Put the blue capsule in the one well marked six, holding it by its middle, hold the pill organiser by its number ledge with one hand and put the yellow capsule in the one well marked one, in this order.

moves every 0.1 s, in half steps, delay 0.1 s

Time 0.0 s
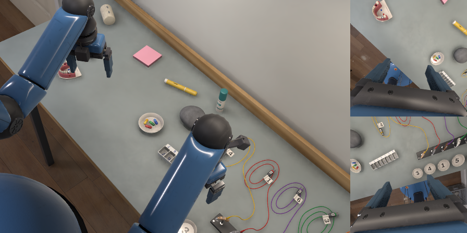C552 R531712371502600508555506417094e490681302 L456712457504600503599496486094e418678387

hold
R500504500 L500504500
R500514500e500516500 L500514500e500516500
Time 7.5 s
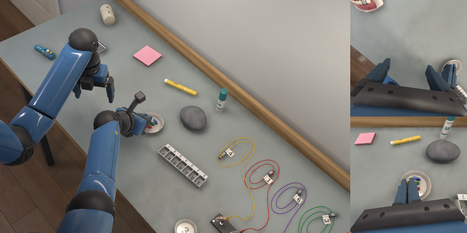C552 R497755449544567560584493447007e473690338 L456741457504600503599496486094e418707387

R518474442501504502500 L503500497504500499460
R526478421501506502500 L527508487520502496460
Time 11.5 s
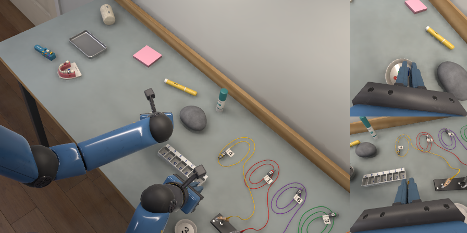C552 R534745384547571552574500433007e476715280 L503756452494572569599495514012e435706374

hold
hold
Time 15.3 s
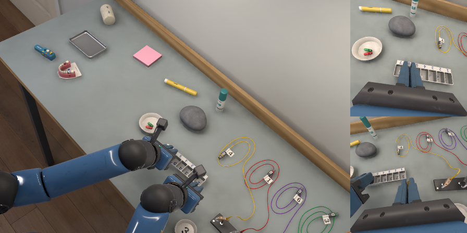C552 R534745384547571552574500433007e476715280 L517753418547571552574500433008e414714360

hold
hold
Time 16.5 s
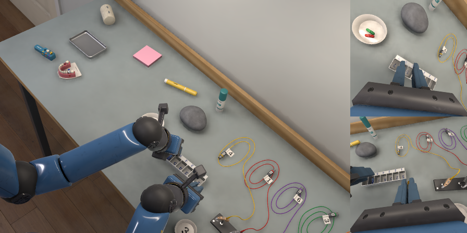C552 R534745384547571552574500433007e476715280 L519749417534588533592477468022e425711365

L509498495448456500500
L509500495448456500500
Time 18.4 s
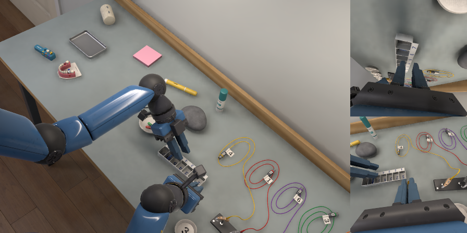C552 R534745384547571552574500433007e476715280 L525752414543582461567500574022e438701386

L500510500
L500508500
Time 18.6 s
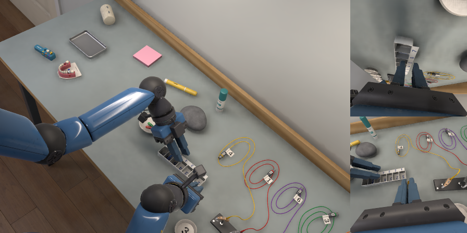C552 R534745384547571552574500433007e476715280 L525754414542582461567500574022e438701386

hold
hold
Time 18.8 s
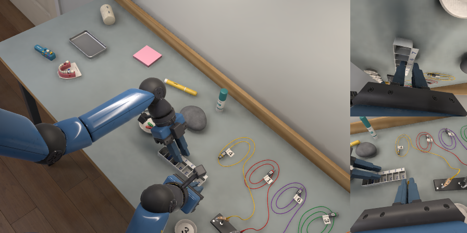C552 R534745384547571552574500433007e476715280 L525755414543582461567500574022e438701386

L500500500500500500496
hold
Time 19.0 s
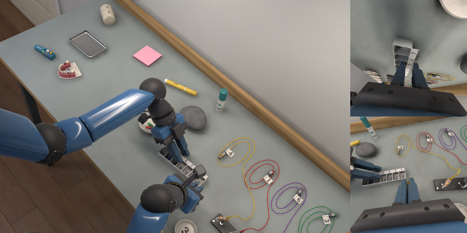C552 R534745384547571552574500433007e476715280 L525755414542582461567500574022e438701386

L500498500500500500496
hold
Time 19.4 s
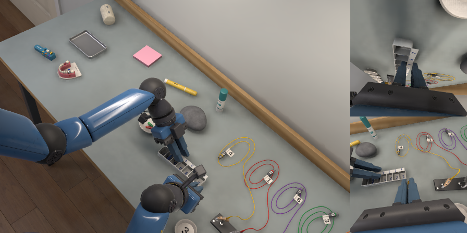C552 R534745384547571552574500433007e476715280 L525755414542582461567500574018e438701386

hold
hold
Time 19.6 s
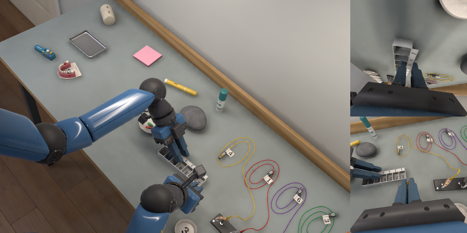C552 R534745384547571552574500433007e476715280 L525755414542582461567500574018e439700386

L499498498502500499496
hold
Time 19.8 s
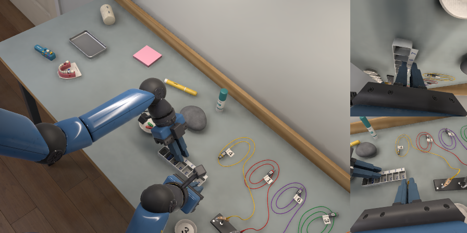C552 R534745384547571552574500433007e476715280 L525755414543582461567500574012e439700386

L500500500500500500497
hold
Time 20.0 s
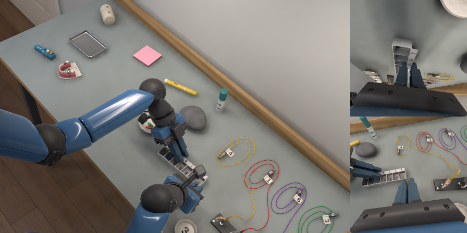C552 R534745384547571552574500433007e476715280 L525755414543582462567500574012e438701386

L498500501500500500497
L498500501500500500497
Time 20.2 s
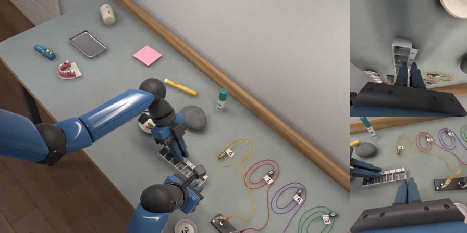C552 R534745384547571552574500433007e476715280 L525755414543582461567500574012e438701386

L500500500500500500497
L500498500500500500497
hold
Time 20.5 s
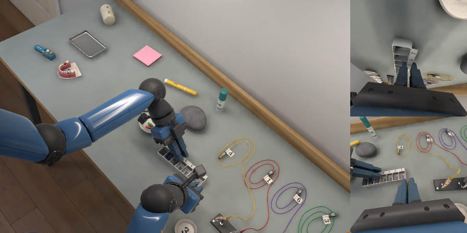C552 R534745384547571552574500433007e476715280 L525755414543582461567500574012e438701386

R501500504
R508510527
R514520550
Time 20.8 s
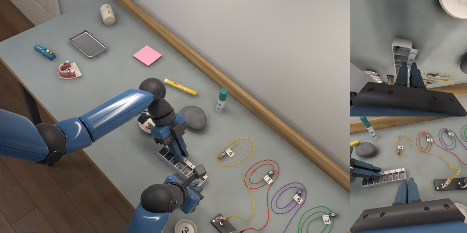C552 R534745384547571552574500433007e476715281 L525755414543582461567500574012e438701386

R515524556 L500500500
R513524548
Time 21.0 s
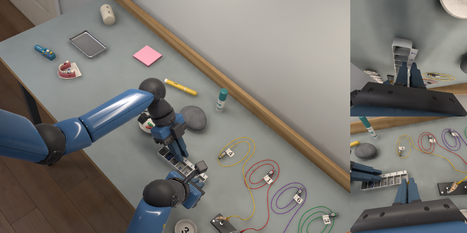C552 R536748390547571552574500433007e478714286 L525755414543582461567500574012e438701386

R506518527
R502512508
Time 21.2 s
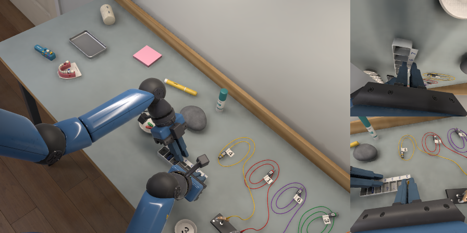C552 R537750396547571552574500433007e480713291 L525755414543582461567500574012e438701386

R499508498
R499504498500500500504
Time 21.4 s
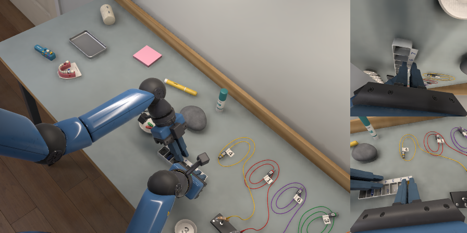C552 R538752397547571552574500433007e480713292 L525755414543582461567500574012e438701386

hold
hold
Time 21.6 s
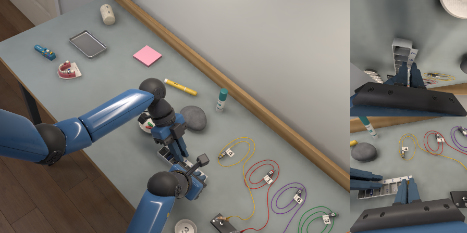C552 R537753396547571552574500433007e480713292 L525755414543582461567500574012e438701386

L500500500
hold
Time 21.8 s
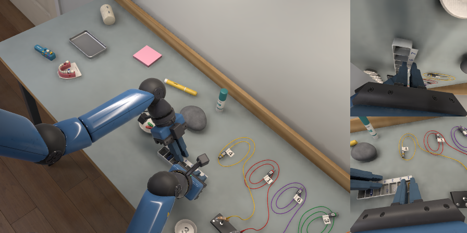C552 R537753397547571552574500433011e480713292 L525755414543582461567500574012e438701386

hold
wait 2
R500488500 L500500500500500500507
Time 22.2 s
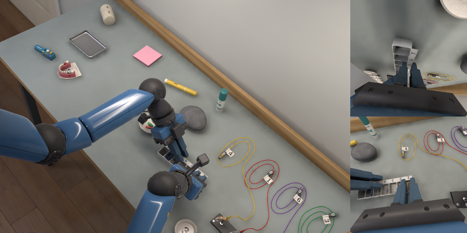C552 R537753397547571552574500433011e480713292 L525755414543582461567500574012e438701386

R499472496
R497456484
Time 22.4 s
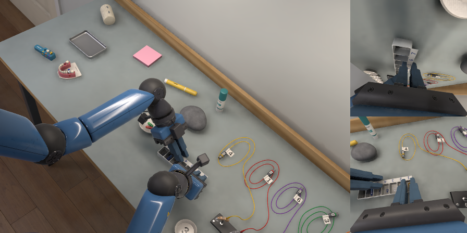C552 R538752397547571552574500433011e480713292 L525755414543582461567500574012e438701386

R496448468500500500529 L500496500
R495446451 L500488500
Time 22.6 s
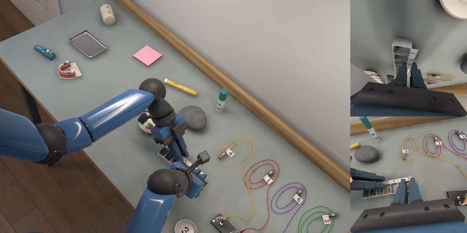C552 R537747395547571552574500433011e480713291 L525755414543582461567500574019e438701386

R494452439 L496478501
R494462447 L486472515
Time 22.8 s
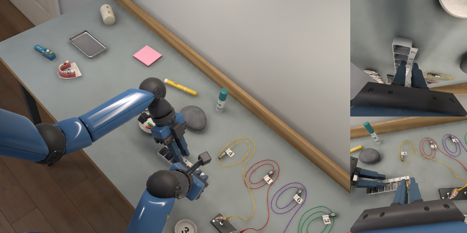C552 R537741390547571552574500433018e479714287 L525754414543582461567500574019e438701386

R496474466 L473474536500500500481
R499488484 L458482555
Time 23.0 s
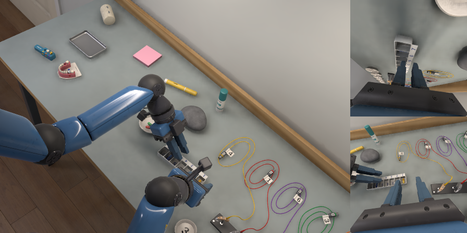C552 R536737384547571552574500433040e477714282 L524751415543582461567500574019e438701386

L448494567
L445500572
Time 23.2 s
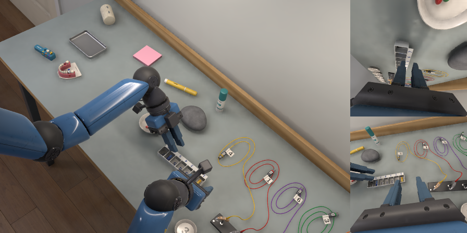C552 R536735381547571552574500433040e476715281 L519749421543582462567500574019e436701389

L447504571
R500498500 L449508566
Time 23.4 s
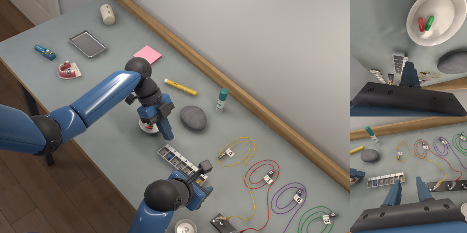C552 R536735382547571552574500433040e476715281 L513749429543582461567500574000e434700392

L453510559
L464510545
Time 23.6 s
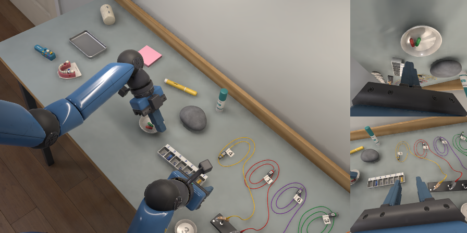C552 R536735382547571552574500433040e476715281 L507750436543582461567500574000e433698396

L476508531
L488504514
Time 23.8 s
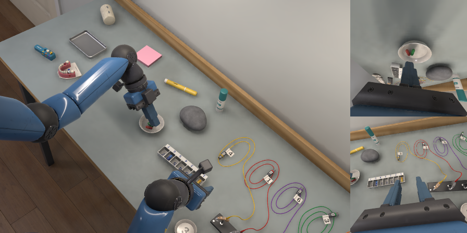C552 R536735382547571552574500433040e476715281 L503751441543582461567500574000e432697399

L497500503
R499500498
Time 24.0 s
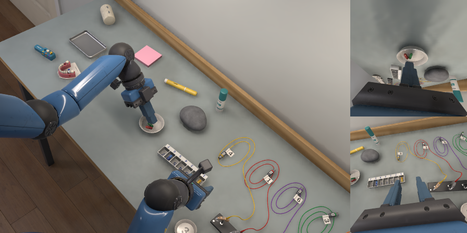C552 R536735382547571552574500433040e476715281 L501751444543582461567500574000e432696400

hold
hold
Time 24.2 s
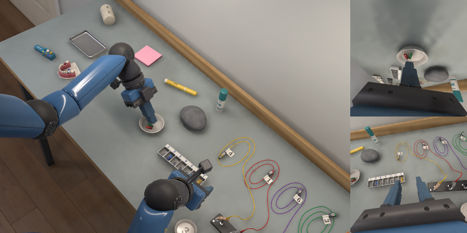C552 R536735382547571552574500433040e476715281 L501751443543582461567500574000e432696400

hold
L499510498
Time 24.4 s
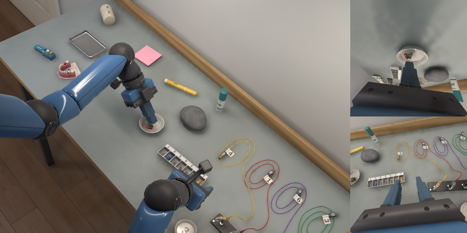C552 R536735381547571552574500433040e476715281 L501751443543582461567500574000e432696400

L499518496
L499516498
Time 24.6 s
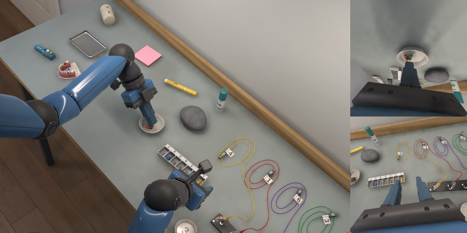C552 R536735382547571552574500433040e476715281 L501753443543582461567500574000e432696400

L500510500
L503506501
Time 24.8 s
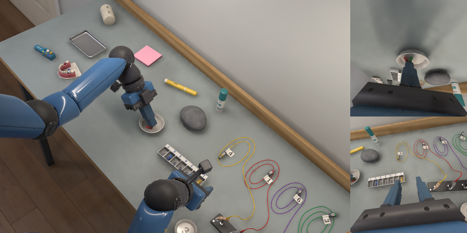C552 R536735382547571552574500433040e476715281 L501754443543582461567500574000e432697400

hold
L506502505
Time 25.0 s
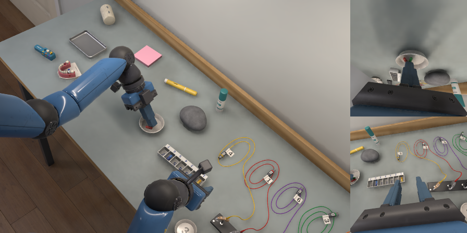C552 R536735381547571552574500433040e476715281 L502755443543582461567500574000e432696401

L509502508
L509502508
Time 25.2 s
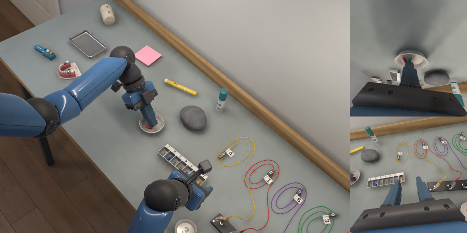C552 R536735381547571552574500433040e476715281 L502755444543582461567500574000e432696401

L506502506
L506502505
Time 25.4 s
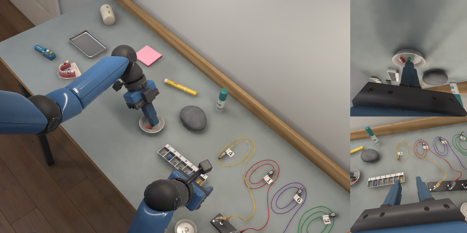C552 R536735381547571552574500433040e476715281 L503755445543582461567500574000e433695402

L505500503
L503496501
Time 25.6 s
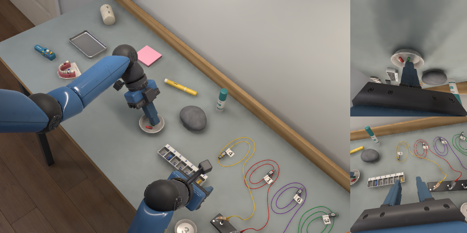C552 R536735381547571552574500433040e476715281 L504755445543582461567500574000e434694403

L499490498
L493486490
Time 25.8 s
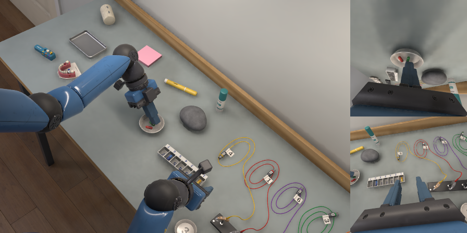C552 R536735382547571552574500433040e476715281 L504754445543582461567500574000e434693403

L485490479
L484496476
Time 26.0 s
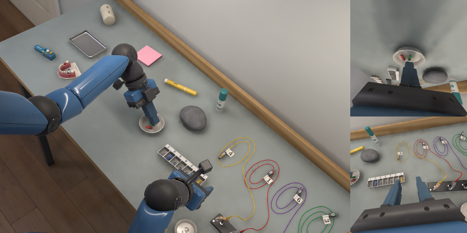C552 R536735382547571552574500433040e476715281 L503753444543582461567500574000e433695402

L484502476
L491506484
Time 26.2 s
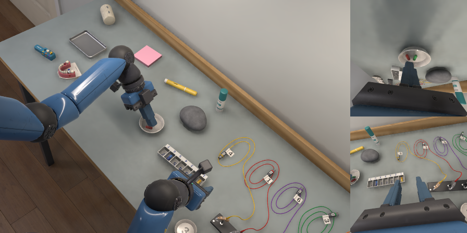C552 R536735381547571552574500433040e476715281 L501753441543582462567500574000e431698399

L496510495
L500510500
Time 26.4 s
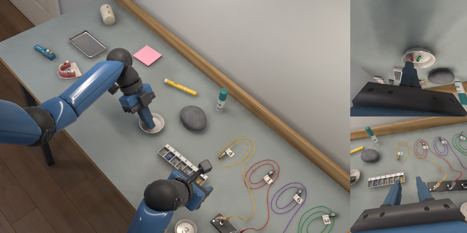C552 R536735381547571552574500433040e476715281 L500754440543582461567500574000e430699397

L501506502
L501502502
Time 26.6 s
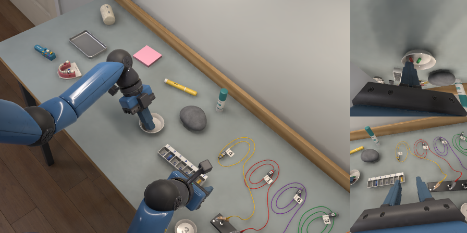C552 R536735382547571552574500433040e476715281 L500755440543582461567500574000e430699397

L501502504
L501502504
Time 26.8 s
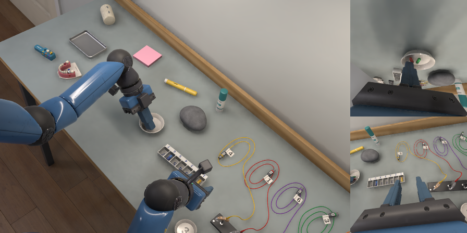C552 R536735382547571552574500433040e476715281 L500755440543582461567500574000e430699397

L501500504
L501496502
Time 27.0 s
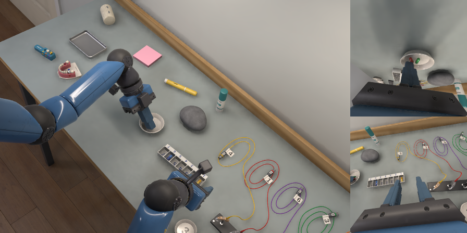C552 R536735381547571552574500433040e476715281 L500755441543582461567500574000e430698398

L501488502
L503484503
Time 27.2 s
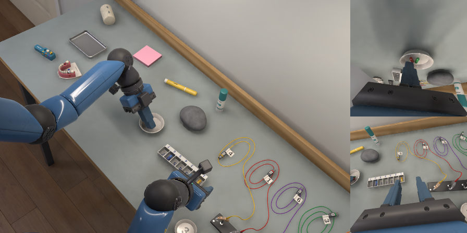C552 R536735382547571552574500433040e476715281 L501754441543582461567500574000e430698398

L504482505
L503488501
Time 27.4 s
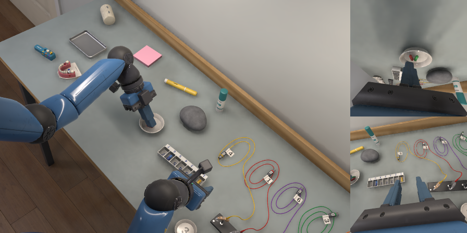C552 R536735382547571552574500433040e476715281 L501752441543582461567500574000e431698398

hold
hold
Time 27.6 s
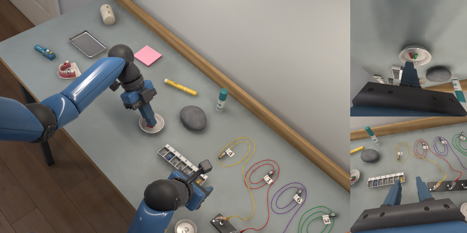C552 R536735381547571552574500433040e476715281 L501751441543582461567500574000e431698399

hold
L501502502500488500500
L501502504500474500500
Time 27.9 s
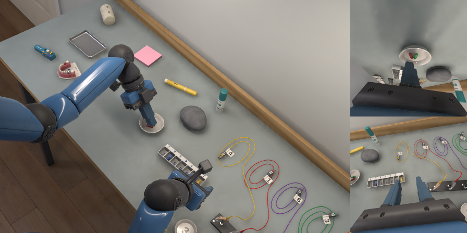C552 R536735382547571552574500433040e476715281 L501751441543582461567500574000e431698399

L501504502500470500500
L501504502500470500500
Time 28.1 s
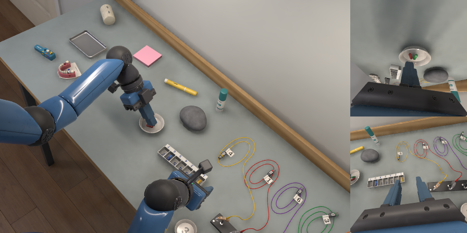C552 R536735382547571552574500433040e476715281 L501752442546582465560500580000e429700396

L501504502500468500500
L501504504500468500500
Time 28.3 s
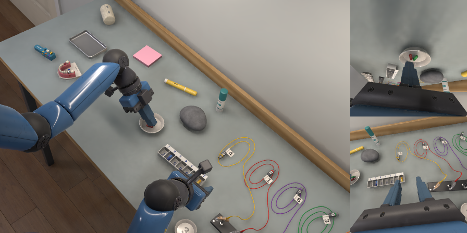C552 R536735381547571552574500433040e476715281 L501752442550582471550500586000e427702393

L501504504500470500500
L501504502500472500500
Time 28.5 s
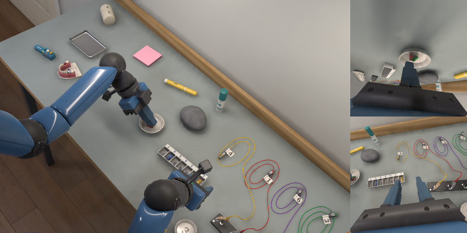C552 R536735382547571552574500433040e476715281 L502753443553582477539500592000e425704390

L500506500500482500500
L500508500
